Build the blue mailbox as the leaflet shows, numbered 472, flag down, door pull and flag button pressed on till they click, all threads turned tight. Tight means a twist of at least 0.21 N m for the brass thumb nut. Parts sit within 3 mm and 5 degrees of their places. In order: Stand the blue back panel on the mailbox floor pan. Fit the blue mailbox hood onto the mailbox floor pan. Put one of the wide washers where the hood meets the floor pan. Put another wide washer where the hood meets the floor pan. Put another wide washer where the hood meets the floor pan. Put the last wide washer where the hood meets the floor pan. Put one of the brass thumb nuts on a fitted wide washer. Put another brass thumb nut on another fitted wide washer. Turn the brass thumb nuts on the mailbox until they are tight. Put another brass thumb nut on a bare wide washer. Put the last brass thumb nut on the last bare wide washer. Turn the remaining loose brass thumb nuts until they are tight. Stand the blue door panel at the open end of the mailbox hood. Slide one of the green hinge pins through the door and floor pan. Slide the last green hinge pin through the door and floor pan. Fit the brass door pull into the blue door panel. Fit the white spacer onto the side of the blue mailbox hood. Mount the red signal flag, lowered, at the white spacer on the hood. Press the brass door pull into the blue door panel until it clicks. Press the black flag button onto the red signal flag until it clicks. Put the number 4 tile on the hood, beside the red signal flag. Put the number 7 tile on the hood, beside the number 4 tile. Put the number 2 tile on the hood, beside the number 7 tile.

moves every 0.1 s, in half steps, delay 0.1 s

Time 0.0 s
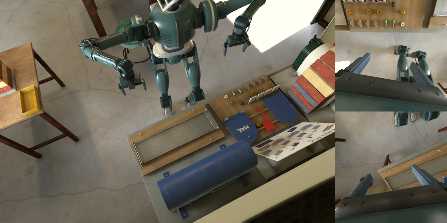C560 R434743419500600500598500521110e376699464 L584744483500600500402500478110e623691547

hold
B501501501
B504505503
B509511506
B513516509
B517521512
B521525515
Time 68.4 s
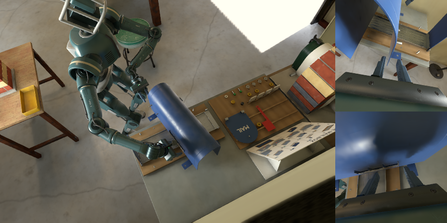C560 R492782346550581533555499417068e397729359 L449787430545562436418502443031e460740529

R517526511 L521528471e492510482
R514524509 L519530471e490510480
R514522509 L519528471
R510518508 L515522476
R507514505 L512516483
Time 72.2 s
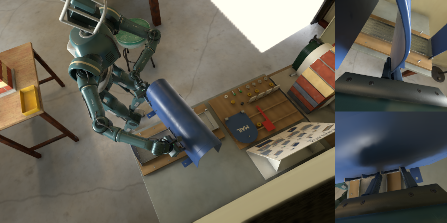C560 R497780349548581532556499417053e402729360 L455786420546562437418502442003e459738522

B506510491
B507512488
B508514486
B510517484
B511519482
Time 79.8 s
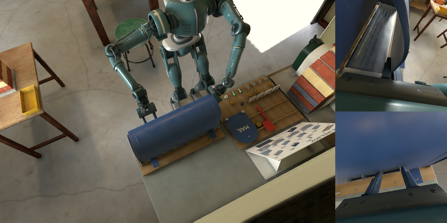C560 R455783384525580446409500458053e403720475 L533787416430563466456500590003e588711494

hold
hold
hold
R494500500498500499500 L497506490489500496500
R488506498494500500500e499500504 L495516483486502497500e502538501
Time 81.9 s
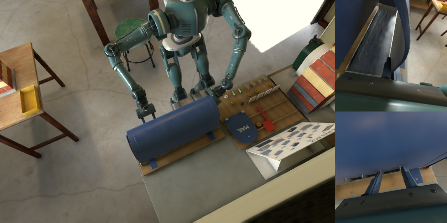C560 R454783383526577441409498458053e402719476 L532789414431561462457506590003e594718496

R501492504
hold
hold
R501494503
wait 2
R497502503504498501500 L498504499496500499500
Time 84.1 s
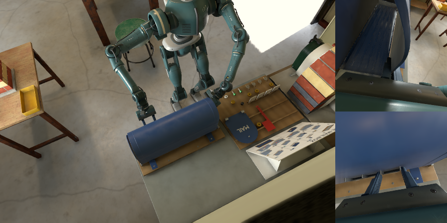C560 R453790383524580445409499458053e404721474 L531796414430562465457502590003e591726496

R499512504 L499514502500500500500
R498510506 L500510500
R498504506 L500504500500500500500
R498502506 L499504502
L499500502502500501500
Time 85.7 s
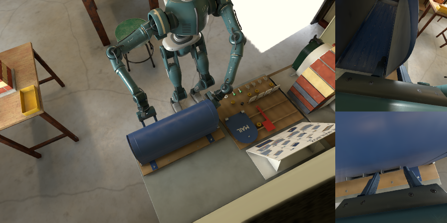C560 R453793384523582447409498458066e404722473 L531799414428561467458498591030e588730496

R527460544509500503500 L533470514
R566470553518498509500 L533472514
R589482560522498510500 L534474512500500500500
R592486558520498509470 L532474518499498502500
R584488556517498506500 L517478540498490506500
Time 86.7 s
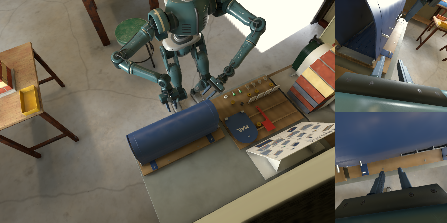C560 R491782413515594469410500456036e415726462 L539791438433551446436496576036e621724512

R592494558506500502500e560520456 L491520580500464513500
R592494558506500502500 L498522578502462511500e530584566
R591494560 L505524576505462510500e521578567
R594496559502500501500 L512524574506462508500
R594496559502500501500 L522526574509464505500
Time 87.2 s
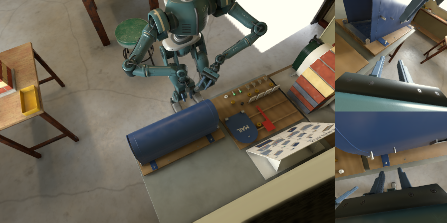C560 R515780429513595472410500456036e433731450 L538797459450547427415487550036e629745530

R592498558 L530524570511464506500
R592498558502498501500 L538522567513464505500e510538561
R592498558 L547520564516464504500e512524555
R592498558 L556516556518466504500e516508550
R594500559 L564514553520466503500e519498549
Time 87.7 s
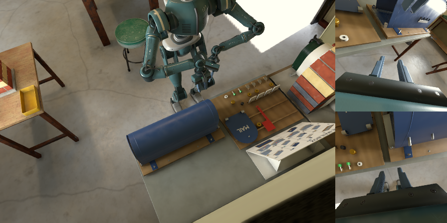C560 R539780444513596474410500456036e460736444 L549803477473555421404479518036e632754546

R594500559 L569512544523468502500e521486542
R592502558 L575508535523470500500e523476536
R589502555 L577502528526472499500e526466528
R585504554 L577498521528474499500e526458522
R570502542 L578496513530476500500
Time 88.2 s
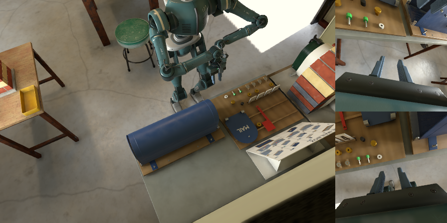C560 R563781459513596474410500456036e487738448 L569804486493572431404478486036e638747556

R549502528 L578496509532478499500
R524502515 L575494504534480499500
R508502507 L575492499536482500500
R502500501 L573490497537484498500
L572490494539488499500
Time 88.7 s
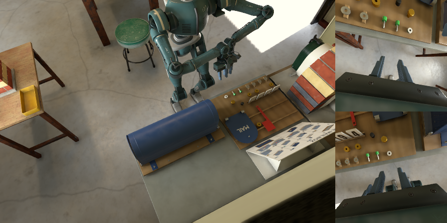C560 R570781463513596474410500456036e494738450 L589802487504589455408485463036e643734558

L569492491539492499500
L567494486539494499500e502464471
L556504486536496500500
L545512488532496501500
L528518493523498502500
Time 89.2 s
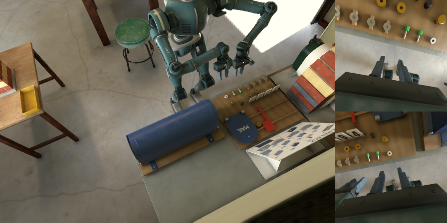C560 R570781463513596474410500455036e494738450 L605801484505599487411498455036e644727551

L514516497513500500500
L504512501507500498500
L499506502
hold
hold
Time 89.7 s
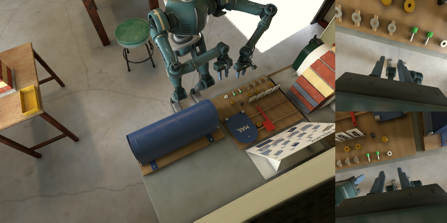C560 R570781463513596474410500455036e494738450 L607804484505600493411501455036e643728548

hold
hold
R498502499 L501502498
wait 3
B501502500
B503506500
B505512499
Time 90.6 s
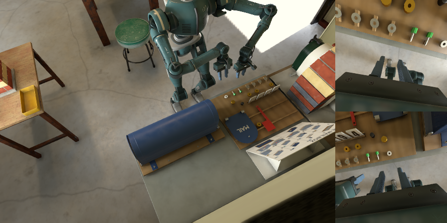C560 R570781463513596474410500455036e495738450 L607804484505600493411501455036e644728548

R503502499 B508518498
B510523498
B512528498
B514532498
B516535497
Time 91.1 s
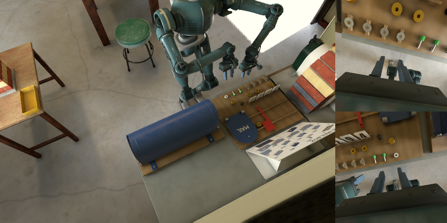C560 R582781463513596474410500456036e508739451 L619804484505600493411501455036e658728548

B516536497
B516536497
B516536497
B515534497
R500500500 B514531497
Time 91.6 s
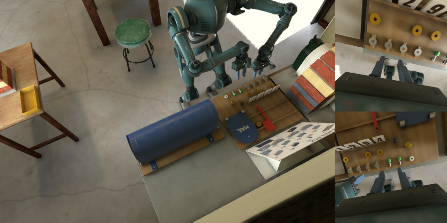C560 R602781463513596474410500457036e528739452 L639804483505600493410501456036e678728547

B512528498
B510524498
B508518499
B506512499
B503506499
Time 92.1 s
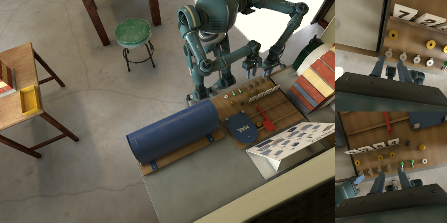C560 R616781463512596473409500458036e540739452 L653804483505600493410501457036e691728546

hold
hold
hold
hold
hold
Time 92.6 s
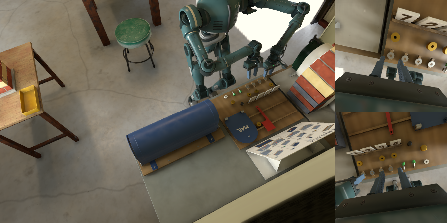C560 R616781463512596473409500458036e540739452 L654804483505600493410501457036e691728546

hold
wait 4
L502516501
L503530499
L503540499
L501538498
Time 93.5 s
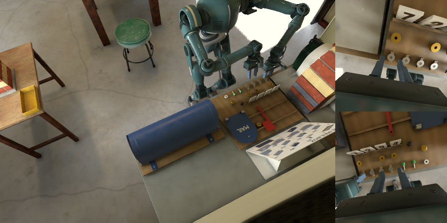C560 R616781463512596473409500458036e540739452 L654808483505600493410501457036e691729546

L500532500
L500522500
L500512500
L500504500
hold
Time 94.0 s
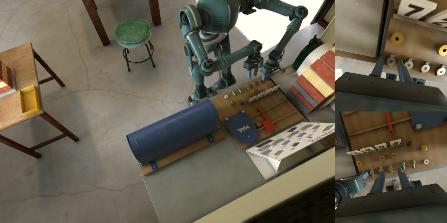C560 R616781463512596473409500458036e540739452 L654814483505600493410501457036e690733545

L500500500500500500484
L500500500
hold
hold
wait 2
R511538504511500506500 L500492500
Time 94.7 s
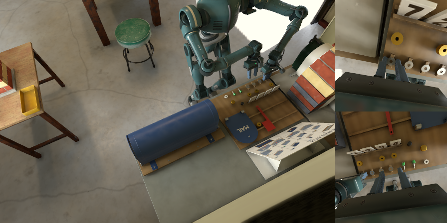C560 R616781463512596473409500458036e540739452 L654814483505600493410501457023e690733545

R521576512522500510500 L500476500
R531590526529500513500 L498444499
R538580535528500512500 L498414499
R543560534524500511500 L514402507e515454522
R541542527520500509500 L539406516e519450541
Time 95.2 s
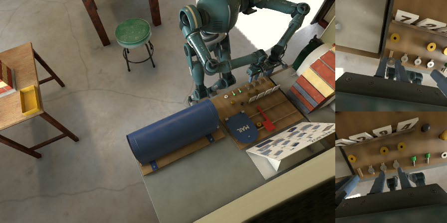C560 R625801469502600495409500458036e550747460 L655798483505600493410501457023e692726548

R531522513513500505500 L556420522e518460555
R520510505508500503500 L560434523e514470556
R511502500 L548454519e510476544
L534474512
L517488506
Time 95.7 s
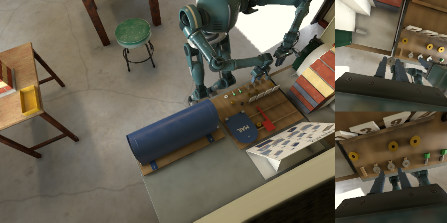C560 R630804471499600502409500458036e556747465 L667783488504600493410501457023e695718560

L506496502
hold
hold
R500516500
R498532499
R498540499
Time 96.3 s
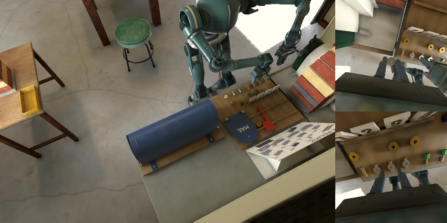C560 R630805471499600502409500458036e556747465 L668782489504600493410501457023e695718561

R500538500
R500532500
R500522500
R500512500
hold
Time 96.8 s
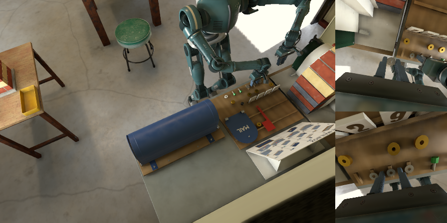C560 R629814471499600502409500458036e556751467 L668782489504600493410501457023e695718561

hold
R500500500500502500484
hold
hold
hold
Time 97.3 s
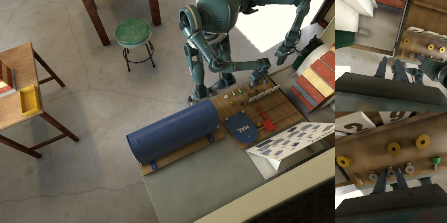C560 R629814471499600502409500459023e556751467 L668782489504600493410501457023e695718561

hold
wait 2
Le499522504
Le498536506
Le498534506
L501500498e497532503
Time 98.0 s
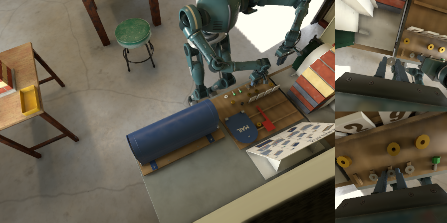C560 R629814471499600502409500459023e556751467 L668782489504600493410501457023e695722561

Le495536502
R500498500 L494504494499498497500e494532494
R500490500 L468518471496494488500e488534457
R492478497500496500500 L438528448492490480500
R462458487501484498500 L418536439488488481500
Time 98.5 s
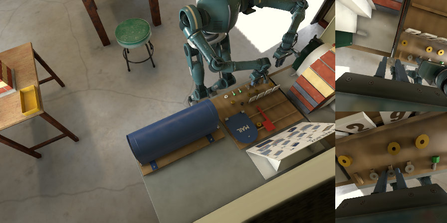C560 R629812471499600502409500458023e555750466 L662786483512599491412507453023e692732553

R432442478499472497500 L413534441483488488500
R412440473499466497500 L409530444483488494500
R406448471498462499500 L408526444486488497500
R413448475499458497500 L409532444490488499500
R424438481497454490500 L416540444494486494500e432530416
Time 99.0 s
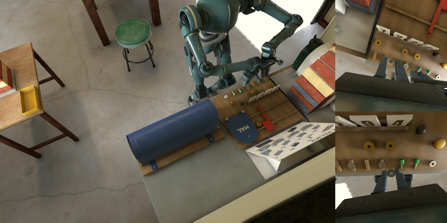C560 R605802462494600501423496436023e534746453 L636790467514596477415499447023e681742533

R431430486495450485500 L419546441500484489500
R436424488494448481500 L430552445504484484500
R442420490494444476500 L466554464
R515504505501506498500 L514500507500500500500
R552510514499520491500
